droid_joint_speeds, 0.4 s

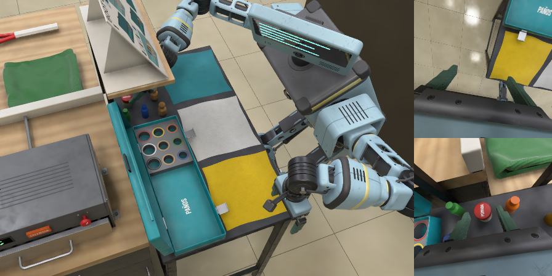R joints 135 46 -107 99 55 -56 -114, 689 -250 61, 70 1 -71, 2 -100 0, 59. L joints 25 114 29 106 119 -101 27, 406 439 229, 0 0 -100, 0 -100 0, 110. Torso joints 306. Base. Camera 819 783 1278, -23 -51 -83, -94 35 5

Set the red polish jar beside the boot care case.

[-0.08, -0.07, -0.01, -0.16, -0.02, 0.09, -0.03, 0.47, 0.00, 0.00, 0.00, 0.00, 0.00, 0.00, 0.00, 0.00, 0.000, 0.000, 0.000, 0.000]
